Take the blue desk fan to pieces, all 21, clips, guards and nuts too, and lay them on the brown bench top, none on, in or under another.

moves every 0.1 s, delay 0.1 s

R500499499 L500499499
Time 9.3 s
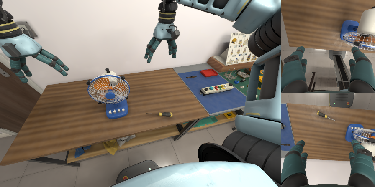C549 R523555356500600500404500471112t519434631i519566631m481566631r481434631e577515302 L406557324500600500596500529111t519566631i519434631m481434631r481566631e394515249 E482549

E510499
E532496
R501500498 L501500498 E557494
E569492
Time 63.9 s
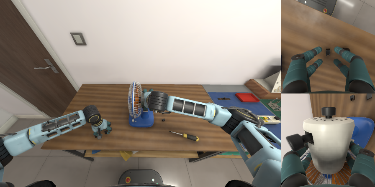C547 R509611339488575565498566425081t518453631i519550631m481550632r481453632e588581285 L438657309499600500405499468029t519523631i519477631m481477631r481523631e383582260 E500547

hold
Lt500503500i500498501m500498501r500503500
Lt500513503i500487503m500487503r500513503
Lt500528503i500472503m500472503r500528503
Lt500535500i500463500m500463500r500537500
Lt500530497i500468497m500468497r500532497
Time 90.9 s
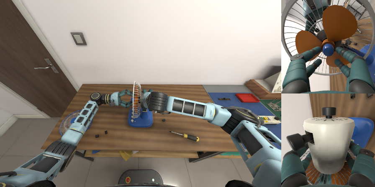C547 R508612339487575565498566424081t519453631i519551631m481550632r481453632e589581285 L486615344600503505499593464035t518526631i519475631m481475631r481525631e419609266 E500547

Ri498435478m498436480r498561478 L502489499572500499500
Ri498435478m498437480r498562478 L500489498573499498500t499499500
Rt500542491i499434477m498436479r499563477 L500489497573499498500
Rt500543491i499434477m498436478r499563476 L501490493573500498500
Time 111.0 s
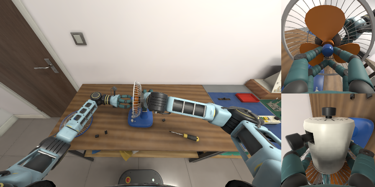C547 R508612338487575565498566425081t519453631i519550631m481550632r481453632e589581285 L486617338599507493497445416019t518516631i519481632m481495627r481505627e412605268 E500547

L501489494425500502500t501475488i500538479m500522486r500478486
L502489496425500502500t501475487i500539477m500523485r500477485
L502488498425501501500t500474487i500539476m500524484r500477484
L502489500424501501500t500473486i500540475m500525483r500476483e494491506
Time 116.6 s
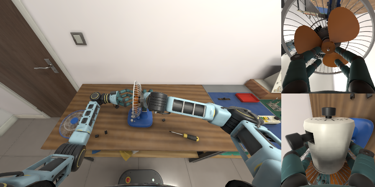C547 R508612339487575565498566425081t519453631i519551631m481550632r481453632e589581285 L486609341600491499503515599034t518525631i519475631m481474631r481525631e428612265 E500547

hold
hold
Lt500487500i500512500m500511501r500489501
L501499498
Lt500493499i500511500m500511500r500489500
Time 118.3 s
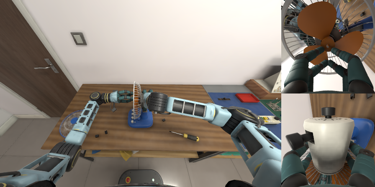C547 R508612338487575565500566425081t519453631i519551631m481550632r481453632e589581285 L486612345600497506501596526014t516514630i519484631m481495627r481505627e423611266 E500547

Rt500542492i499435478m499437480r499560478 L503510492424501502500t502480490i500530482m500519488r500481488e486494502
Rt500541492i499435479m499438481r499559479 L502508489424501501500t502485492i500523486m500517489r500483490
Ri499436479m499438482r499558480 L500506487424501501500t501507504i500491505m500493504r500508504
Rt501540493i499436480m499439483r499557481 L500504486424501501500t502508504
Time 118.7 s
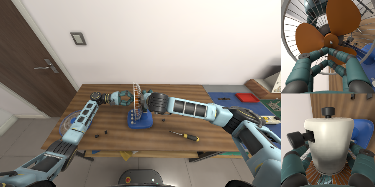C547 R508611337486575565502566425081t518454631i519551631m481552631r481454631e590580285 L486616345600505505499582443000t516506627i519496626m481495627r481505627e419609266 E500547

L499504487424501502500
Rt500539493i499437481m499439483r499557481 L501501486425501501500t502506503m500496502
L501497486425501501500t503507503e489491505
L501494486430500501500t503508503
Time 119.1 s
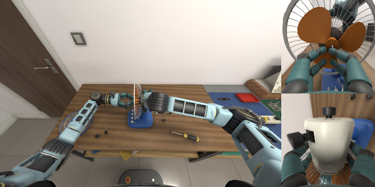C547 R508611338486575565500566425081t519454631i519551631m481551631r481454631e590580285 L486618341600509499498519402004t516508630i519488631m481489631r481512630e416607267 E500547

L501493490452500501500t503509503
Ri499436480m499440483r499558481 L502494494475500500500t503510503
L502496498t503508502
Lt502504501
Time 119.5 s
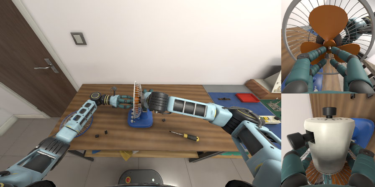C547 R508611339486575565498566425081t519454631i519551631m481551631r481453631e589581285 L486617338599508493498450413010t518514632i519487631m481488631r481513631e412605267 E500547

hold
Lt501501500
R502496498 L501499499500500500500
R502496498500500500500 Lt500499500
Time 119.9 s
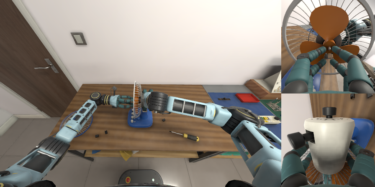C547 R508611339487575565498566425081t519454631i519551631m481551631r481453631e589581285 L486617338599507493498447415013t520516632i519487631m481488631r481513631e413605268 E500547

Ri499437480m499440483r499558481
Lt499497500
Lt498497499
Ri499437481m499440483r499558481 L501499498
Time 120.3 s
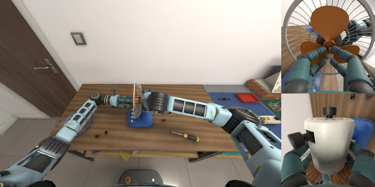C547 R508611338487575565498566425081t519454631i519551631m481551631r481454631e589581285 L486617338600507493498446416011t520515632i519487631m481488631r481513631e412605267 E500547

L497498498496503503500t499510499i500489500m500489500r500511501
Ri499437481m499440483r499557481 L489496498488508509500t499522499i500481500m500480500r500520501
Ri499437481m499440483r499557481 L480494498480513514500t500519499
Ri499437481m499440483r499557481 L475492497475515519500t500509500
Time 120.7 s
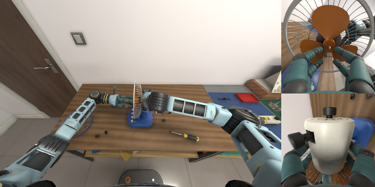C547 R508611338487575565498566425081t519454631i519551631m481551631r481454631e589581285 L483616338599511487497440420036t518528631i519476632m481476631r481525632e412604269 E500547

R501497498i499437481m499440483r499557481 L477492497478513518500
Ri499437481m499440483r499557481 L485494497486508513500
Ri499437481m499440483r499557481 Lt500499500
Ri499437481m499440483r499557481 L499498498498501502500
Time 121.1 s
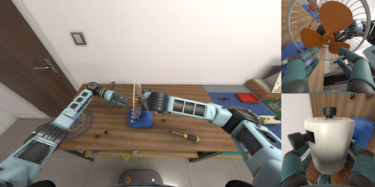C547 R508611338487575565498566425081t519454631i519551631m481551631r481454631e589581285 L476615337593524471499423436048t518533631i519469631m481468631r481532632e411596277 E500547

Ri499437481m499440483r499557481
Ri499437481m499440483r499557481
Ri499437481m499440483r499557481
Ri499437481m499440483r499557481
Ri499437481m499440483r499557481
Ri499437481m499440483r499557481
Ri499437481m499440483r499557481
Ri499437481m499440483r499557481
Ri499437481m499440483r499557481
Ri499437481m499440483r499557481
Ri499437481m499440483r499557481 L503499498
Ri499437481m499440483r499557481 L512499498
Ri499437481m499440483r499557481 L523499498
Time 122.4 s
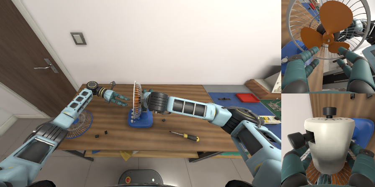C547 R508611338487575565498566425081t519454631i519551631m481551631r481453631e589581285 L476615337592524470500423437047t518532631i519468631m481468631r481532632e411595278 E500547

Ri499437481m499440483r499557481 L530499498
Ri499437481m499440483r499557481 L530499498500500500500
Ri499437481m499440483r499557481 L525499498
Ri499437481m499440483r499557481 L518499498
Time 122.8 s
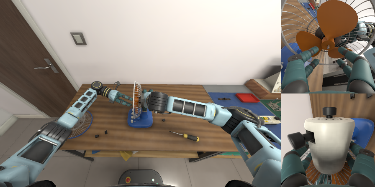C547 R508611338487575565498566425081t519454631i519551631m481551631r481453631e589581285 L484615337592524470499423437047t518532631i519468631m481468631r481532632e414596279 E500547

Ri499437481m499440483r499557481
Ri499437481m499440483r499557481 L505499498
Ri499437481m499440483r499557481 Li500499500
Ri499438481m498440483r499557481
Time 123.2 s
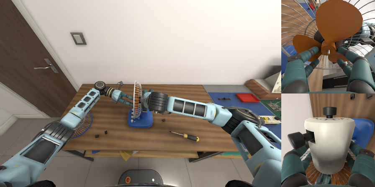C547 R508611338487575565497566425081t519454631i519551631m481551631r481453631e589581285 L488615337592524470500423437047t518532631i519469631m481468631r481532632e416596279 E500547

Ri499438481m498440483r499557481
Ri499438481m498440483r499557481
Rt500538493i499438481m498440483r499557481 Lt500489500i500510501m500511500r500489500
Ri499438481m498440483r499557481 Lt500488500i500511501m500512500r500487500
Ri499438482m498440484r499557482 Lt500488500i500511501m500512500r500487500
Ri499438482m498440484r499557482 Lt500501500i500513500m500506500r500493500
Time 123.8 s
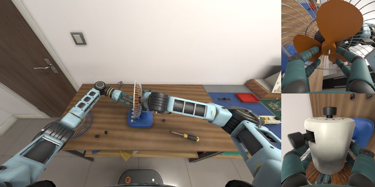C547 R509611338487575566497566425081t519454631i519551631m481551631r481453631e589581284 L488615337592524471500422437039t518526632i519470631m481475631r481525632e416597279 E500547

Ri499438482m498440484r499557482 Lt500498499i500510499r500498499
Ri499438482m498440484r499557482 Lt500483494i500524492m500520492r500480491
Ri499438482m498440484r499557482 Lt500468485i500543477m500539476r500461475
Ri499438482m499440484r499557482 Lt500459475i500551460m500546459r500453459
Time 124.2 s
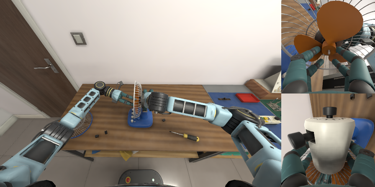C547 R509611338487574566497566425081t519454631i519551631m481551631r481453631e589581284 L488615337593524471500423437032t518524631i519476631m481484630r481516630e416597279 E500547

Ri499438482m499440484r499557482 Lt500462478i500549464m500533470r500466470
Ri499438482m499440484r499557482 L501500497t500463479i500548465m500533472r500467472
Ri499438482m499440484r499557482 L499500497t500464480i500547467m500532473r500468473
Ri499438482m499440484r499557482 L497500497m500532474r500469474
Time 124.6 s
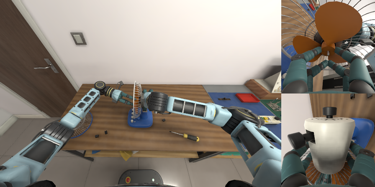C547 R508611338487575565498566425081t519454631i519551631m481551631r481454631e589581285 L488615337593524471500423436027t518521630i519478630m481495626r481504625e416596279 E500547

Ri499438482m499440484r499557482 L495500497t500465481i500546468m500531474
Ri499438482m499440484r499557482 L491500497i500546469m500531475r500469475
Ri499438482m499440484r499557482 L490500498t500466482r500470476
Ri499438482m499440484r499557482 Lt500468483i500544471m500529477r500472478
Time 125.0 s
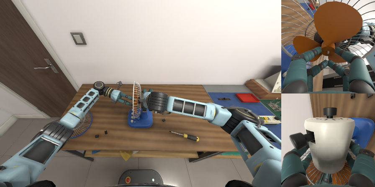C547 R508611338487574565498566425081t519454631i519551631m481551631r481453631e589581285 L486615337592524470500423436027t518521630i519478630m481495626r481504625e415596279 E500547

Ri499438482m499440484r499557482 L498499498t500473488i500538479m500523485r500478485
Ri499438482m499440484r499557482 Lt500478492i500530486m500516491r500485491
Ri499438482m499440484r499557482 Lt500480493i500527488m500513493r500487493
Ri499438482m499440484r499557482
Ri499438482m499440484r499557482 L500499498t500485496i500520493m500507497r500493497
Ri499438482m499440484r499557482 L490499498t500487496i500517494m500504498r500496498
